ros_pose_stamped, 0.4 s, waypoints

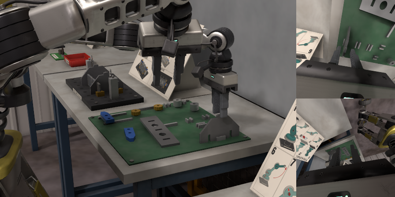R 399 -279 1128, -4 40 -92, -100 -8 1, 30. L 591 91 913, 0 0 -100, -30 95 0, 30. Base. Camera 294 -1198 1395, 7 95 -32, 100 -8 -4
right_pose: {position: {x: 0.3986, y: -0.2789, z: 1.1285}, orientation: {x: -0.718, y: 0.665, z: 0.154, w: 0.136}}
right_gripper: {position: 0.0299}
left_pose: {position: {x: 0.5914, y: 0.0909, z: 0.9126}, orientation: {x: -0.153, y: 0.988, z: -0.001, w: 0.000}}
left_gripper: {position: 0.0299}
base: {forward: 0.0000, left: 0.0000, turn_left: 0.000}

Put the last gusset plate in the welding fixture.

right_pose: {position: {x: 0.3986, y: -0.2786, z: 1.1292}, orientation: {x: -0.715, y: 0.666, z: 0.156, w: 0.143}}
left_pose: {position: {x: 0.5911, y: 0.0903, z: 0.8842}, orientation: {x: -0.150, y: 0.989, z: -0.002, w: 0.001}}
base: {forward: -0.0002, left: 0.0000, turn_left: 0.000}
